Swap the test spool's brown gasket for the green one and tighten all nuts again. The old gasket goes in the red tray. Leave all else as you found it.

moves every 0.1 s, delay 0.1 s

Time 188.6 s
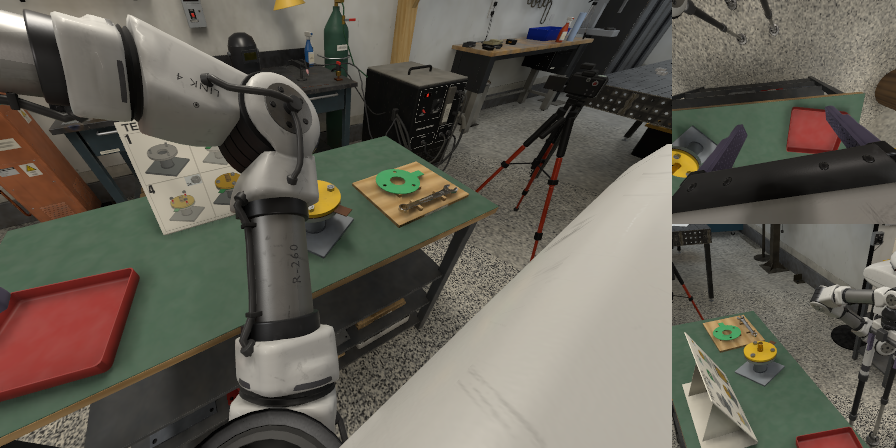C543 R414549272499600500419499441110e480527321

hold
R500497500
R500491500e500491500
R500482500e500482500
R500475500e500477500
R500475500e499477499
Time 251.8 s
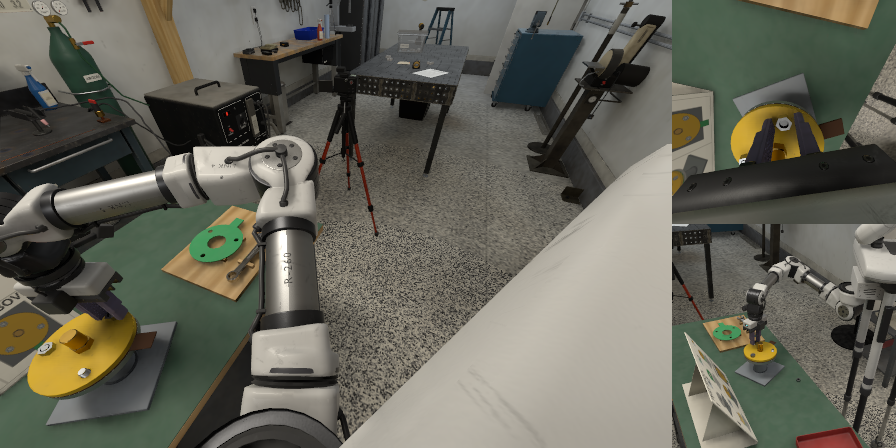C543 R392612310500600500598500481028e481549332

R500500500500536499500e499492497
R500499500500514499500
R500500500
hold
hold
R500500500500475500497
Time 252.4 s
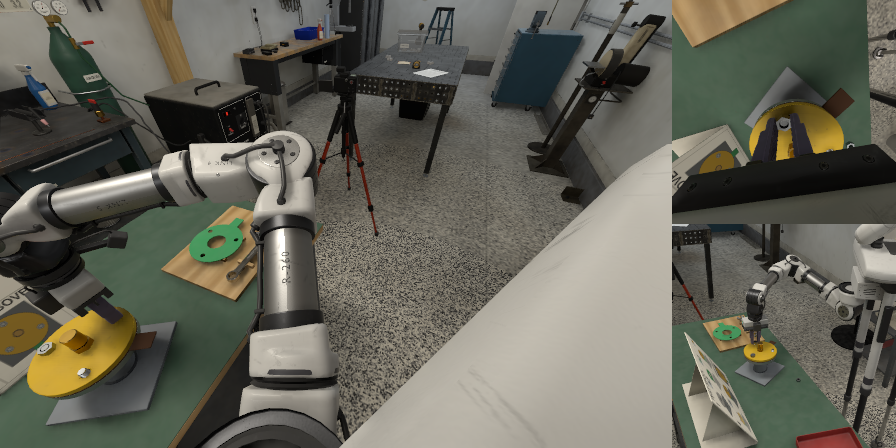C543 R393612310500600500587500451018e480546331

R500500500500450501500
R500500500500440501500
R500500500500439500500
R500500500500439500500
R500500501500439500500
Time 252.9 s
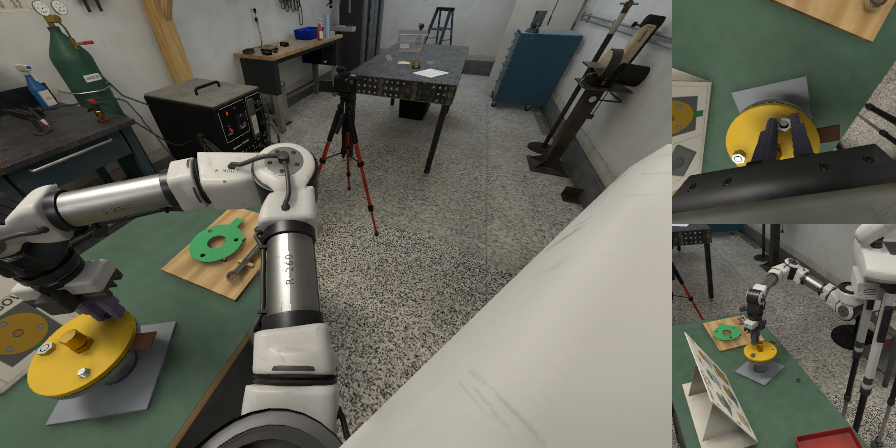C543 R392612310500600500592500538018e480554333

R500500501500439500500
R500500501499439500500
R500500501499439500500e500517504
R500500501500439500500
R500500501500439500500
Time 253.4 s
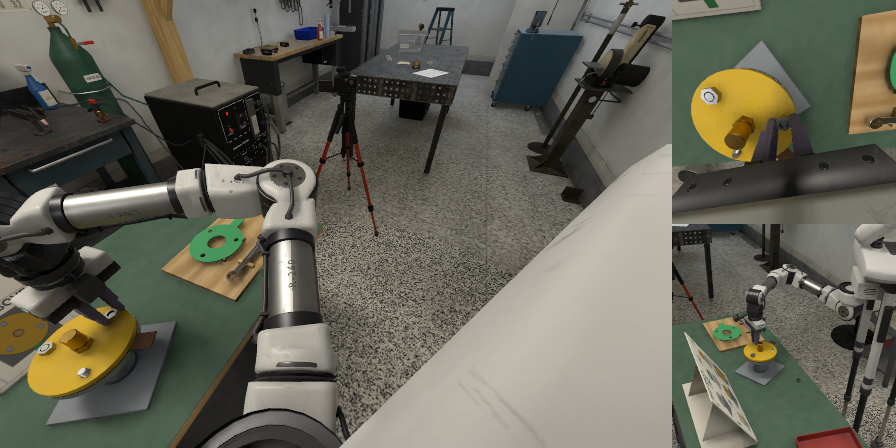C543 R392612310500600500507500600018e479562335

R500500501500439500500
R500500501500439501500
R500500501499439501500
R501500501499439500500
R500500501500439500500e500500500
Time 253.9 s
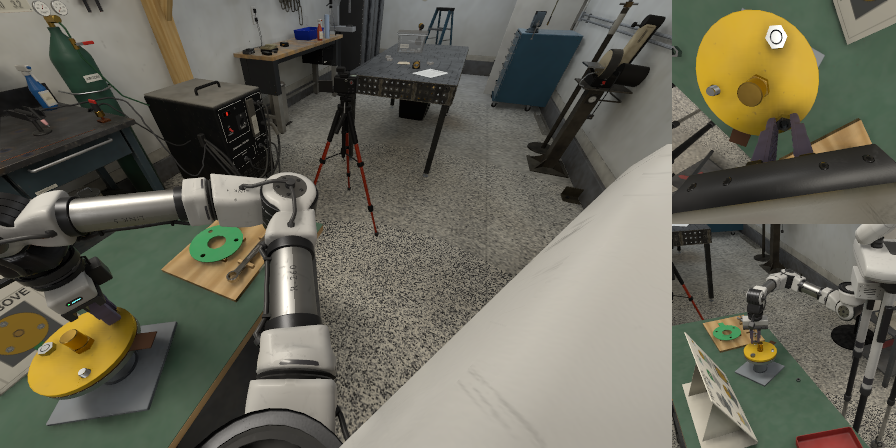C543 R392612310500600500414500550018e479567336

R500500501500439500500e501492499
R500500501500439500500
R500500501500439500500
R500500501500439500500
R500500501500439500500e500493499
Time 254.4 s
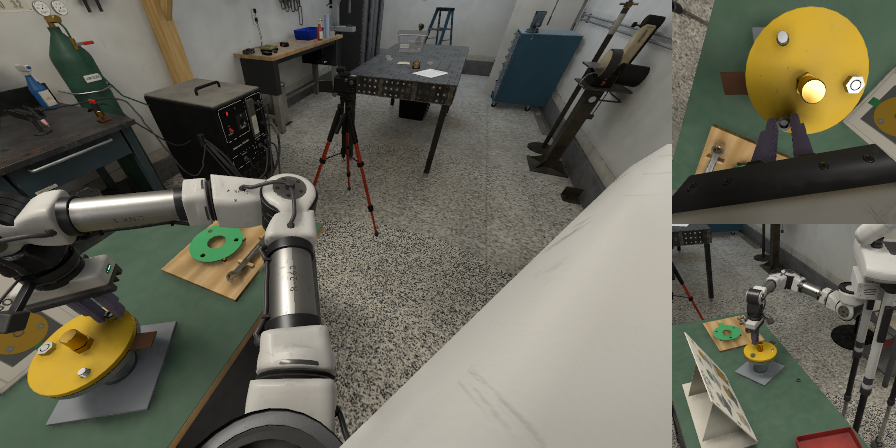C543 R392612310500600500417500445018e478567336

R500500501500443500510
R500500501500463500500
hold
hold
hold
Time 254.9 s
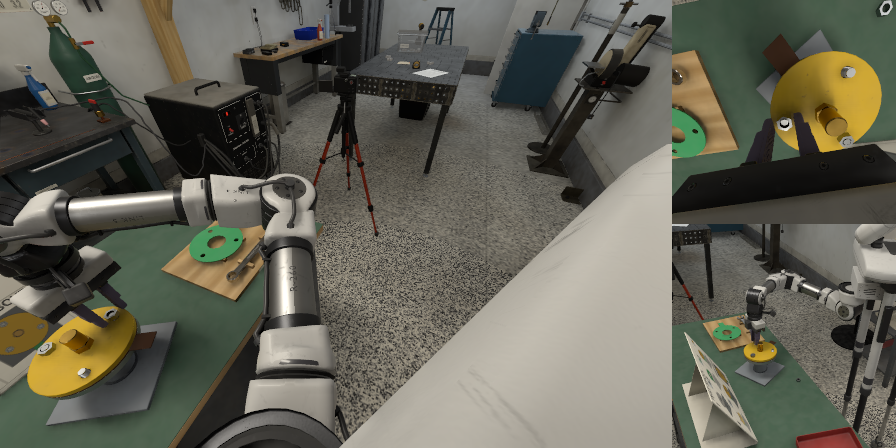C543 R392612310500600500468500405028e478566336

hold
hold
R500500500500524500500
R500499500500548500500
R500499500500559500500
R501500500500560500500
